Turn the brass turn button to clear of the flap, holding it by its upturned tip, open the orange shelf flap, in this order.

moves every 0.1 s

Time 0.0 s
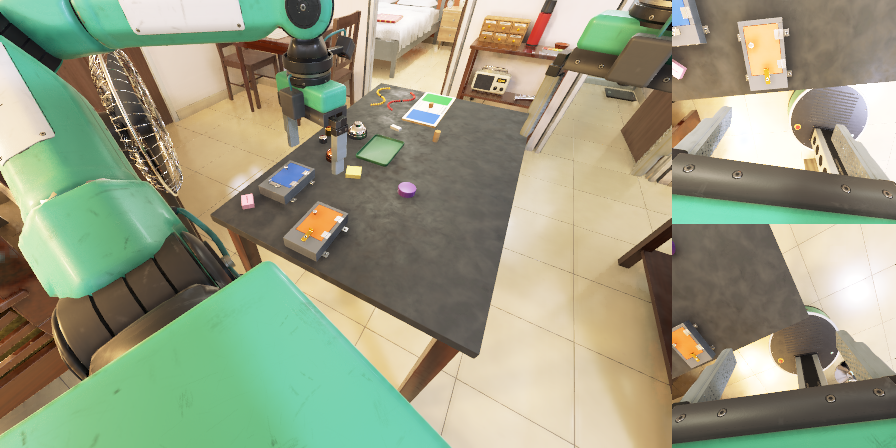C546 R575545326500600500569500427110e612503242 L490568357499600499569500428110e398518347

R500499498 L500499498500500500491
L499505500500499500500
L497514503500498500481
L495525507500496500500
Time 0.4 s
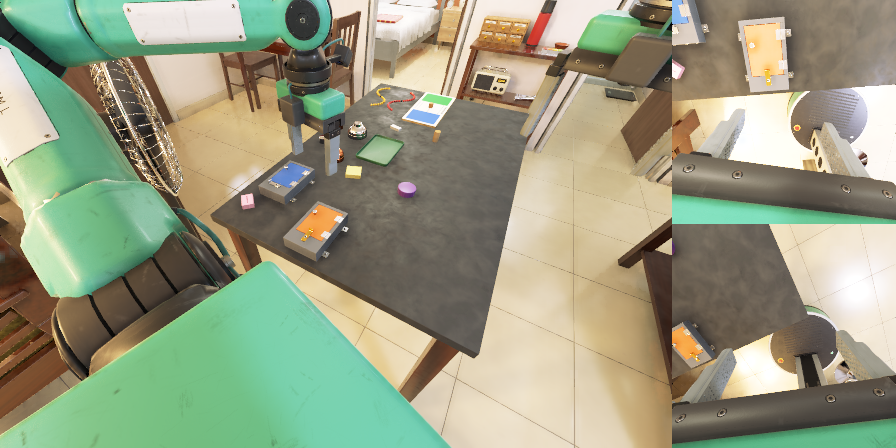C546 R575545326500600500569500427110e612503242 L489572358499600499571500430082e397520348

L493535510501494500476
L492544511501493500500
L492551511501493499475
L493554510501493499500
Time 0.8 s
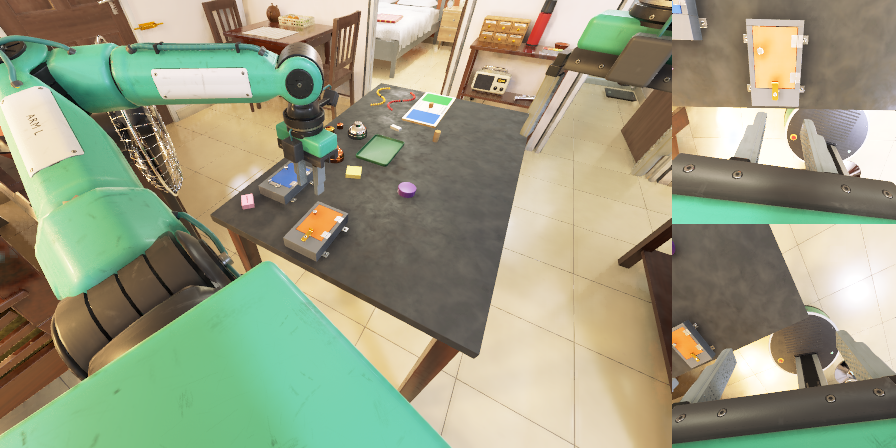C546 R575545326500600500569500427110e612503242 L486593364500600499578499438036e394536351

L494555508501492500492
L495551506501492500500
L496545503500493500500
L497536501500495500500
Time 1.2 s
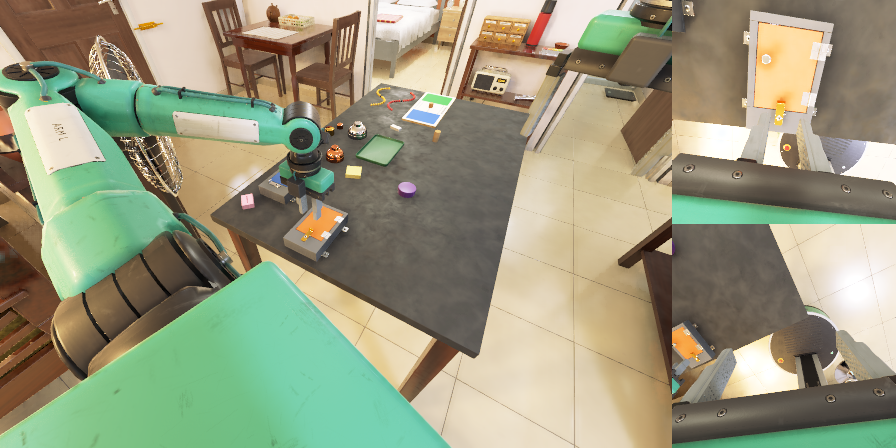C546 R575545326500600500569500427110e612503242 L484615367500600499585500447030e393543353

L498526500501497500500
L499515499501498500500
hold
hold
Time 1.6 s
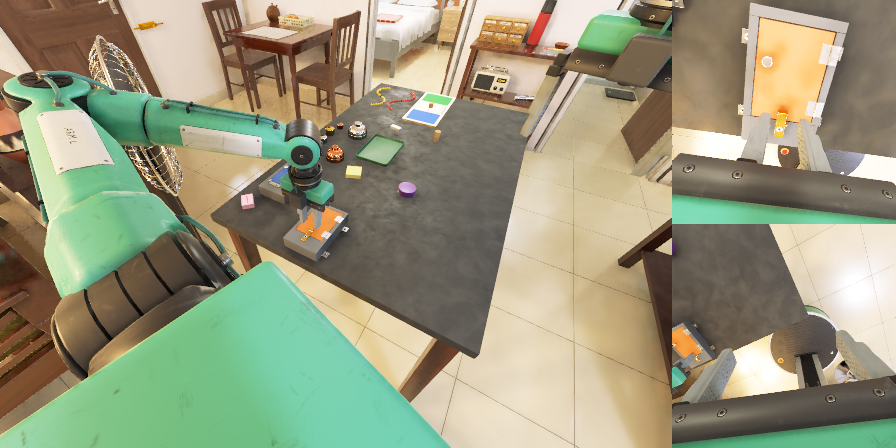C546 R575545326500600500569500427110e612503242 L484621367500600500586500449030e394546354

hold
L500499499
L500500499
L500505501
L500510502500499500500
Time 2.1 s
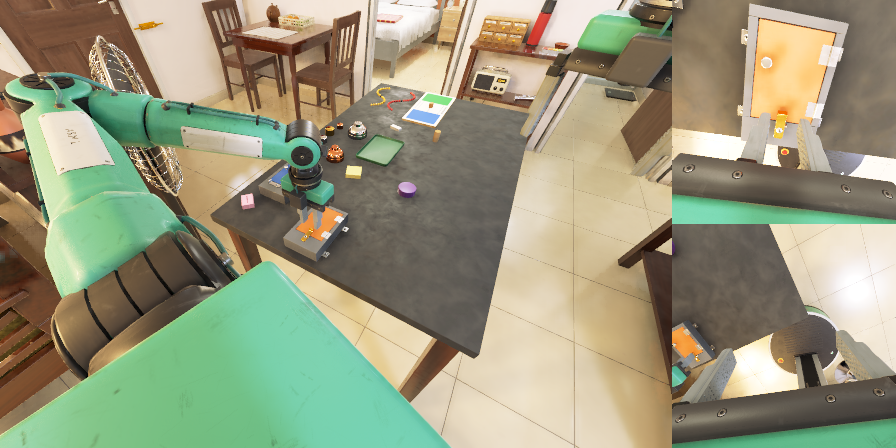C546 R575545326500600500569500427110e612503242 L484622367500600500586500449030e394547354

L500513501
L500513499500500500494
L499509498
L499504498501500500495
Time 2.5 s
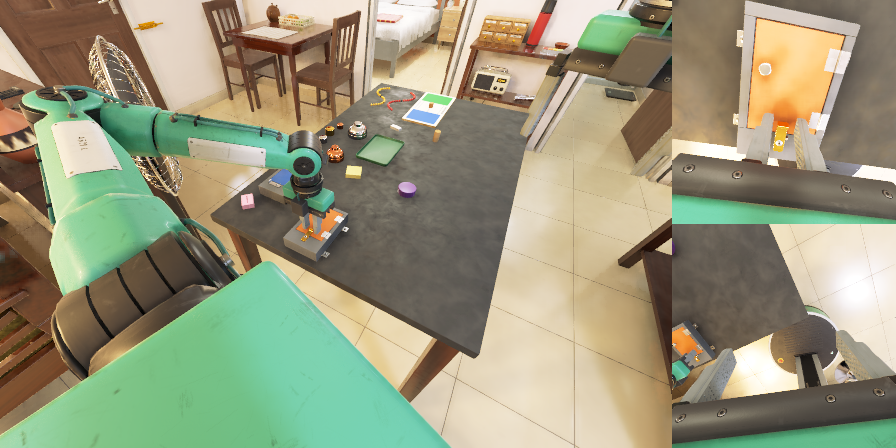C546 R575545326500600500569500427110e612503242 L484628368500600500586500449024e394552354

hold
L500499499500500500490
hold
L501499499500500500496
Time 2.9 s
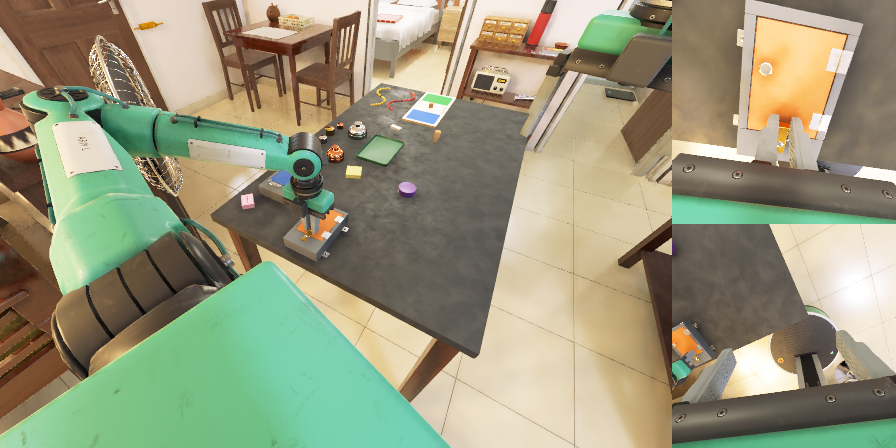C546 R575545326500600500569500427110e612503242 L484628368500600500586500449012e394552355

hold
L500499499500499499495
L499499500500494499500
L498499500500487500500
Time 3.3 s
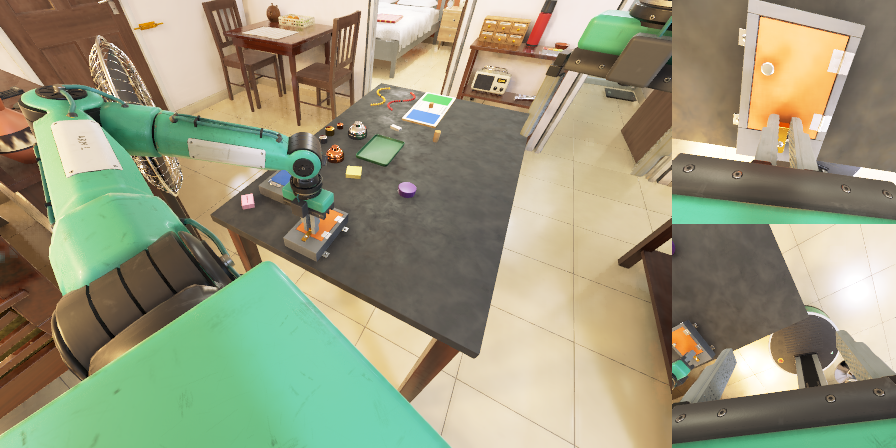C546 R575545326500600500569500427110e612503242 L483628368500600500588500453012e394551355

L496499501500479500500
L494499501500471499500
L492499500500465499500
L491499499500461500500
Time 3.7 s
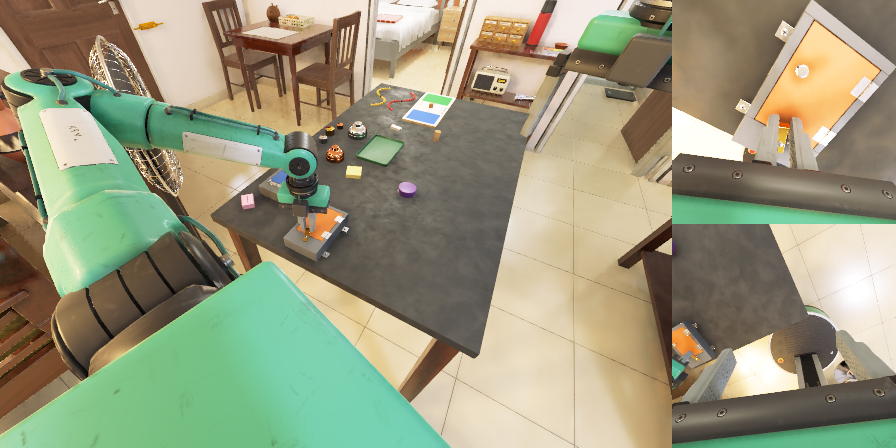C546 R575545326500600500569500427110e612503242 L481628369500600500600500492012e394544353

L491499497500460500500
L491499496500460499500
L492499495500460499500
L493499494500461499500
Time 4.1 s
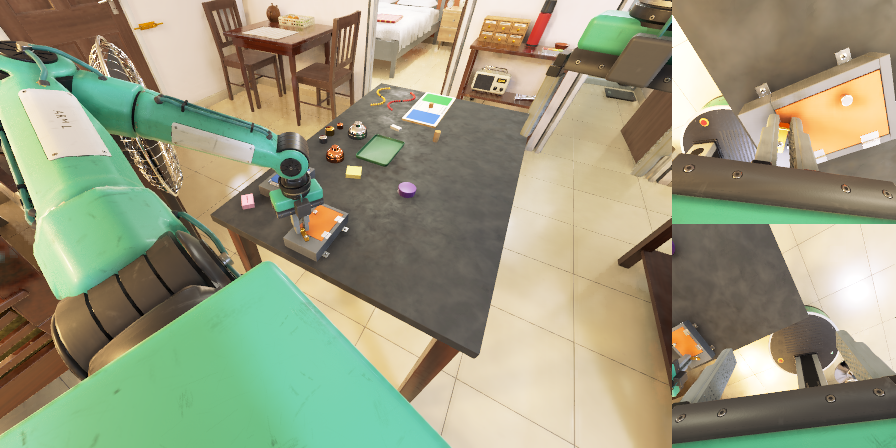C546 R575545326500600500569500427110e612503242 L477628368500600500586500552012e394536351

L495499493500466499500
L496499493500471500500
L497499494500477500500
L499499495500484499500
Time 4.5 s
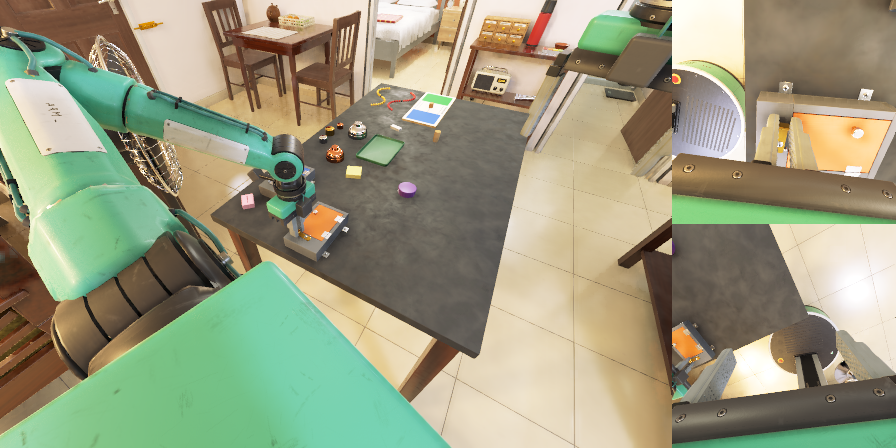C546 R576545326500600500569500427110e612503242 L475628366500600500554500584012e393532349

L500499497500492499500
hold
hold
L501499498500500500514
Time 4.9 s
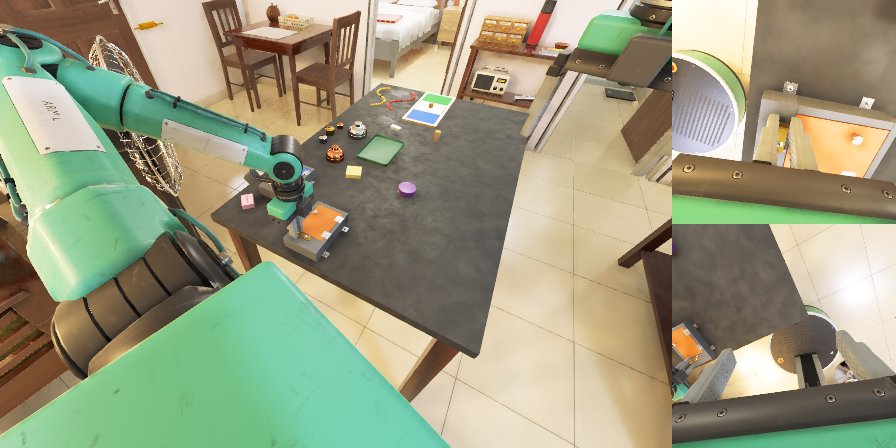C546 R575545326500600500569500427110e612503242 L474628365500600500548500588012e393531349

hold
hold
hold
L500497499
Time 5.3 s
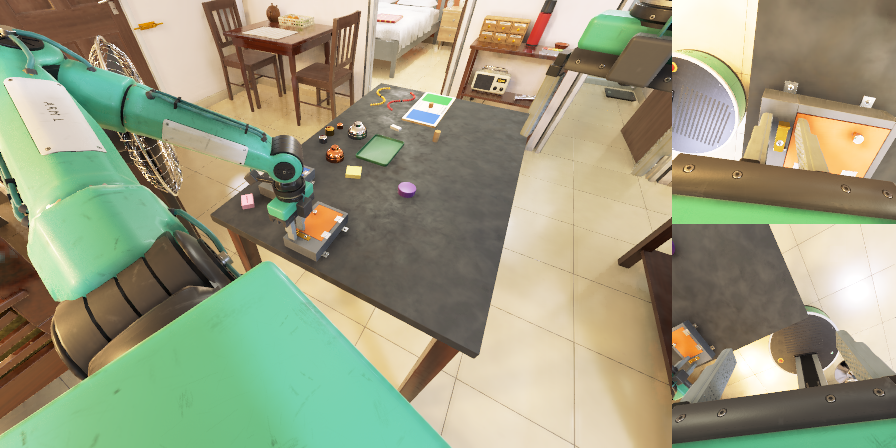C546 R575545326500600500569500427110e612503242 L475628365500600500548500588026e393532349

L500492500500502500500
L502486503500503500500
L507483510
L511484516
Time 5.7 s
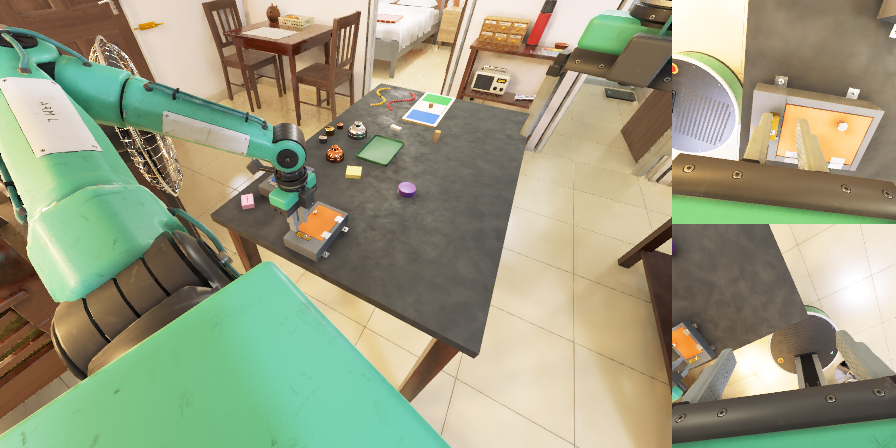C546 R575545326500600500569500427110e612503242 L477622369500600500551500586026e393531349

L516491523
L519497527
L517504524
L513509519501499500500e508586508
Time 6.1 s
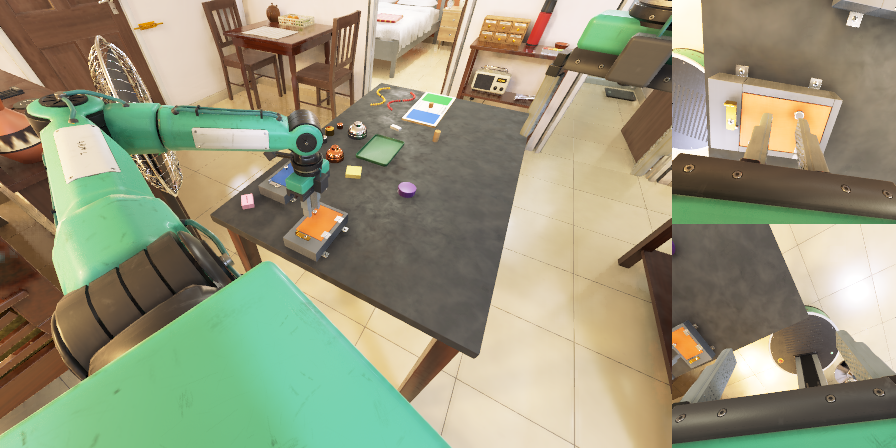C546 R575545326500600500569500427110e612503242 L484622379500600499551500586026e394554355

L508511511
L504510504
L502505501
L500501499
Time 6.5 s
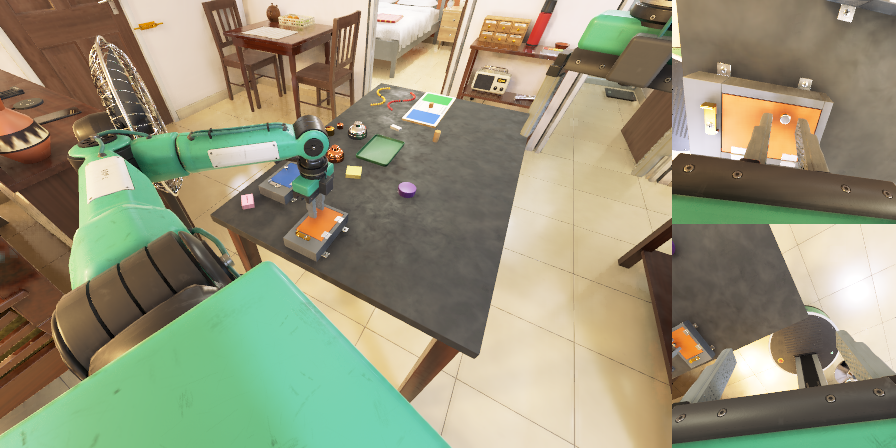C546 R575545326500600500569500427110e612503242 L486626382500600500551500586026e397572356

hold
hold
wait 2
L500498498
L499497497
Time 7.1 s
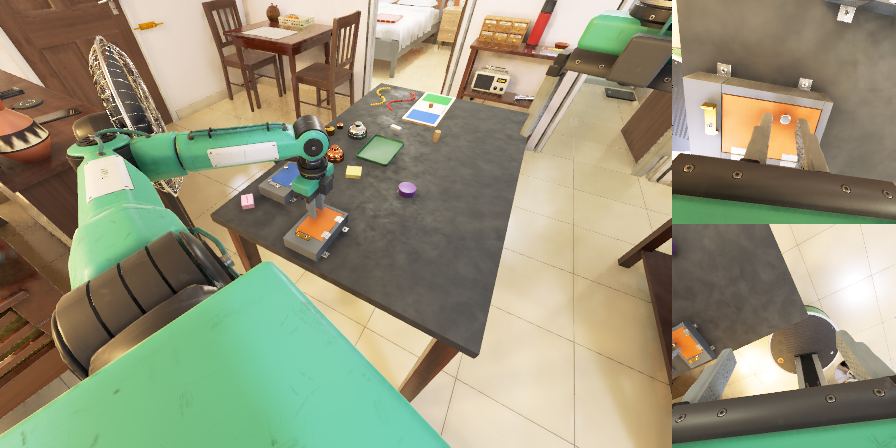C546 R575545326500600500569500427110e612503242 L486626382500600500551500586026e397572356

L499498498
hold
hold
L500499499500500500497
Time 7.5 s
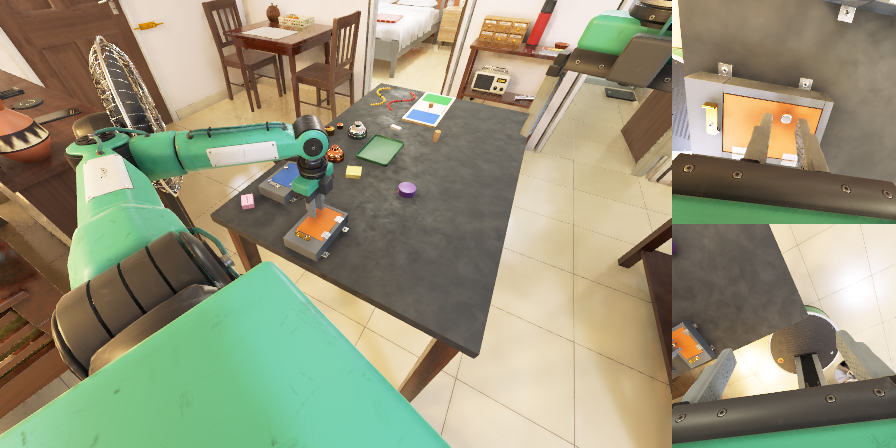C546 R575545326500600500569500427110e612503242 L486626382500600500551500586026e397571356

L500502499
L500505500
L500504500
hold
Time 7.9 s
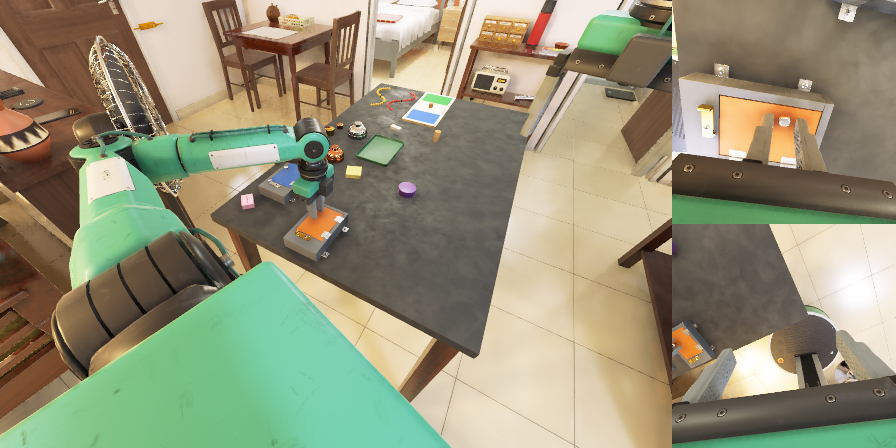C546 R575545326500600500569500427110e612503242 L486628382500600500551500586023e397573356

L499499498
L499499498500500500495
hold
hold
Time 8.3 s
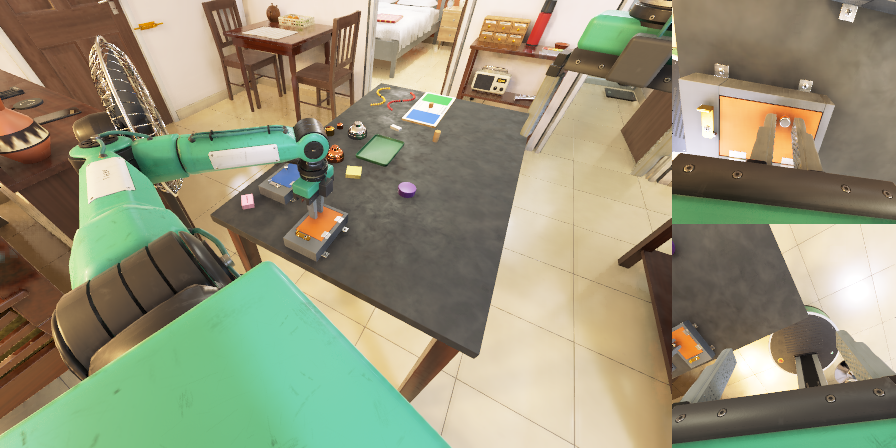C546 R575545326500600500569500427110e612503242 L486628382500600500551500586018e397573356

hold
L500499498500500500490
hold
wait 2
L500498498500500500496
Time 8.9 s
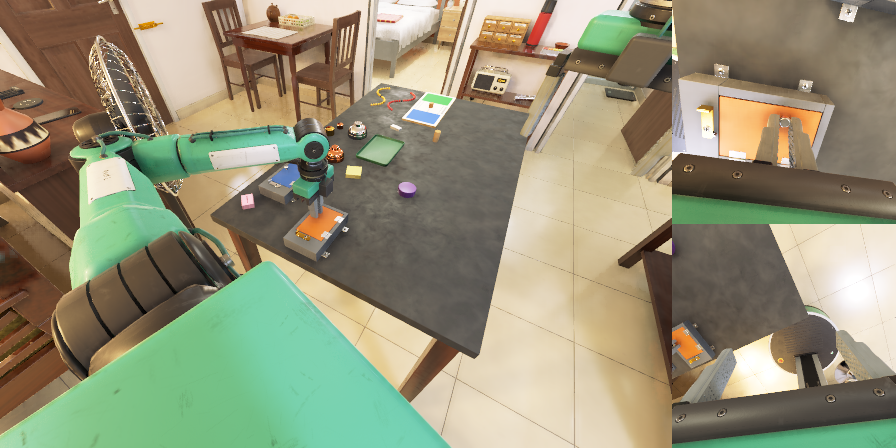C546 R575545326500600500569500427110e612503242 L486628382500600500551500586011e397573355

L500496498501500501500
L501493498501500502500
L502489497502500503500
L504485496502500504500
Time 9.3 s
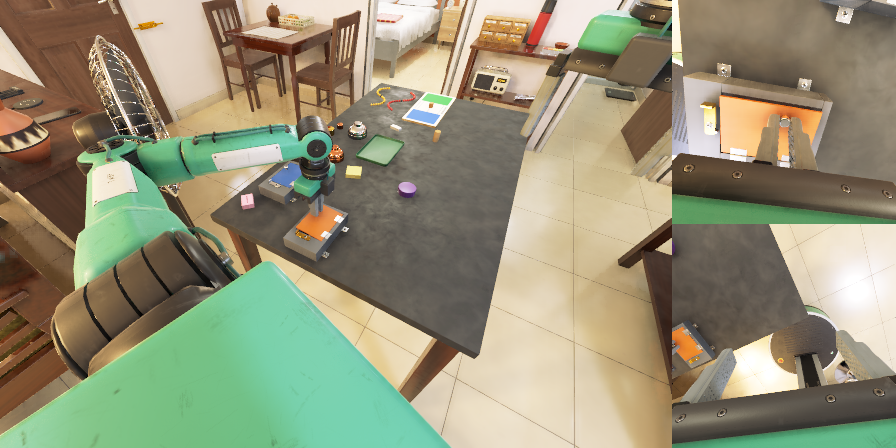C546 R575545326500600500569500427110e612503242 L486625382497600502551500586011e399576356

L507483495503500505500
L509483493503500505500e519519509
L512484492503500505500e523512512
L513486491503500505500e526509513
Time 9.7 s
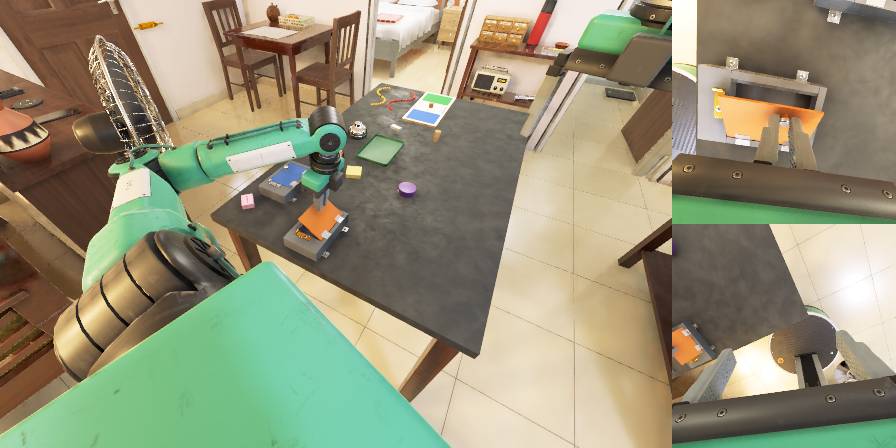C546 R575545326500600500569500427110e612503242 L490618380487599507550500586011e407583360

L515488490504500505500e527508513
L517490489504500505500e525497515
L518493488503501505500e524483517
L518496489503501505500e523476517
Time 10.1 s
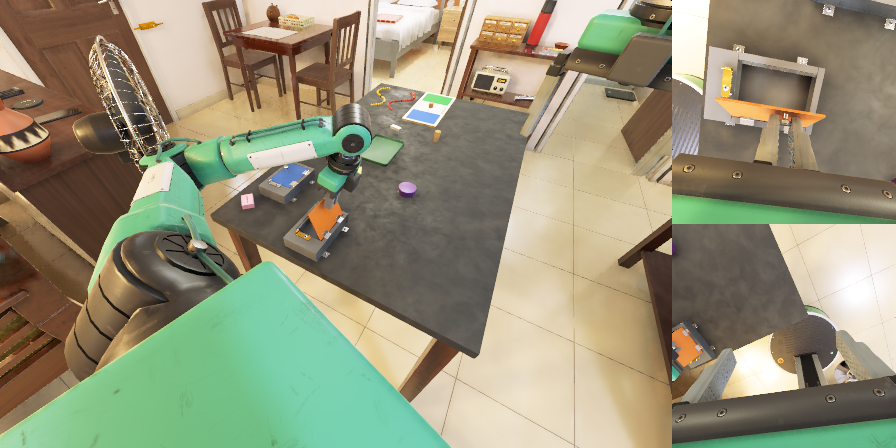C546 R575545326500600500569500427110e612503242 L496614376478597513551500586011e418581367

L517498489504500505500e524478515
L517500490504500505500e526479514
L515502491503500505500e525483512
L512502493503500505500e521486510
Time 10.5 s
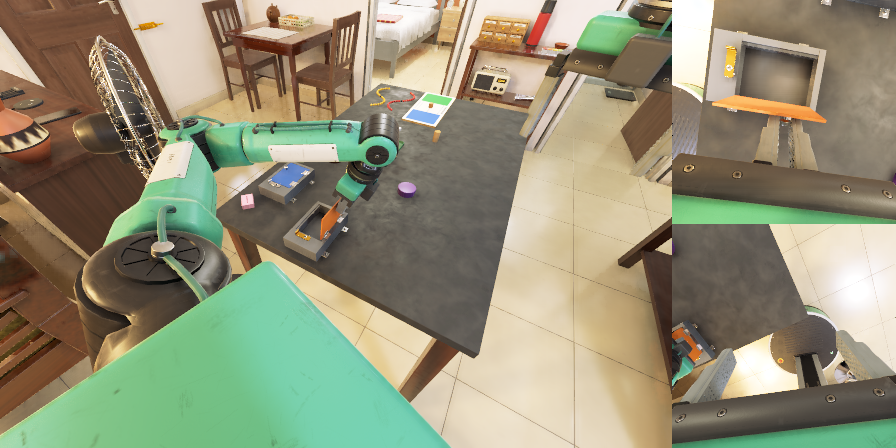C546 R575545326500600500569500427110e612503242 L503614372470594518550500586011e428572373

L509502495502500503500e517492506
L506501496502500501500e510494504
L503500498501500500500
hold
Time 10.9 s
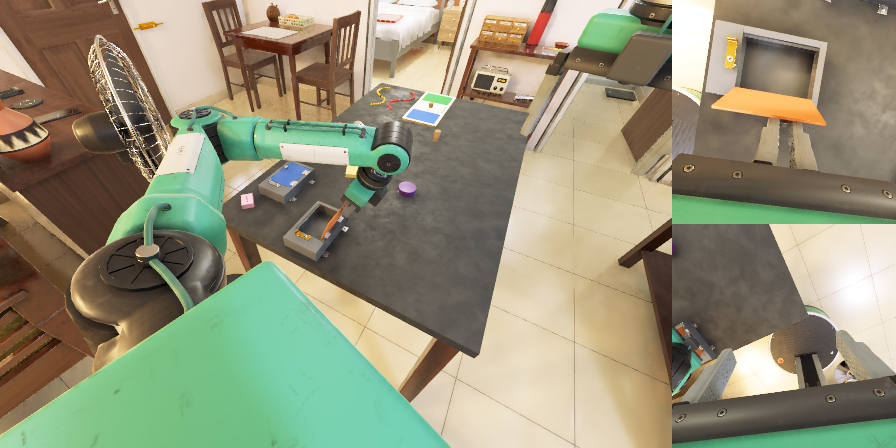C546 R575545326500600500569500427110e612503242 L505615371466592520550500586011e433569375

hold
hold
L501499499500500500523
hold
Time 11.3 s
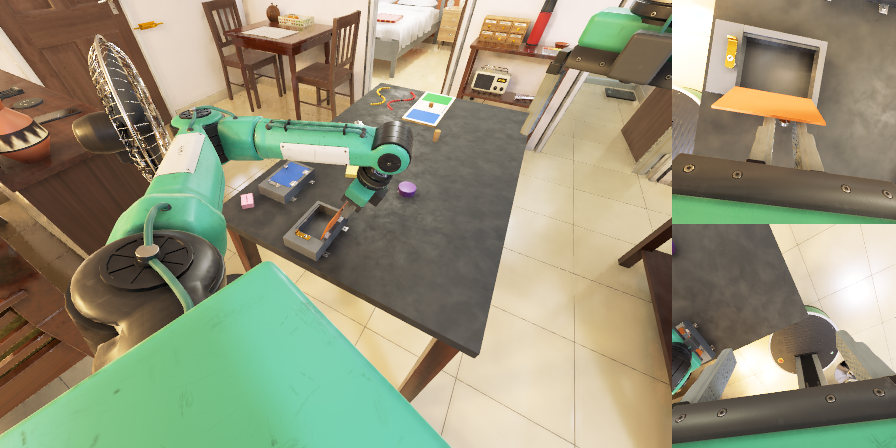C546 R575545326500600500569500427110e612503242 L506615371466592519550500586030e433569375

hold
hold
L500498499500500500516
L503494497e505495502
